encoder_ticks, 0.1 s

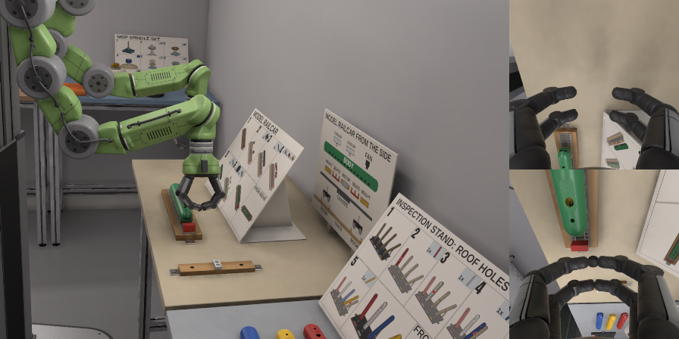R joints -10 10 8 93 111 139 116, 508 -191 85, 8 -25 -97, 96 27 1, 10, tips 18 -14 131, 18 12 131, -18 7 130, -18 -7 130. L joints 14 -28 70 61 134 129 -45, 438 289 98, 1 0 -100, 96 27 1, 45, tips 18 31 131, 18 -31 130, -18 -31 131, -18 30 130. Torso joints 831. Base. Camera 589 -1543 681, 3 94 -33, 100 0 9
1939,2161,2140,3107,3314,3626,3366,10,18,-14,131,18,12,131,-18,7,130,-18,-7,130,2212,1731,2839,2745,3572,3511,1536,45,18,31,131,18,-31,130,-18,-31,131,-18,30,130,831,0,0,2048

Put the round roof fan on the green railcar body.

1873,2115,2175,3141,3238,3721,3349,0,18,-12,130,18,9,130,-18,8,129,-18,-7,129,2212,1732,2839,2745,3573,3510,1536,46,19,31,131,18,-30,130,-18,-30,131,-18,31,130,831,0,0,2048
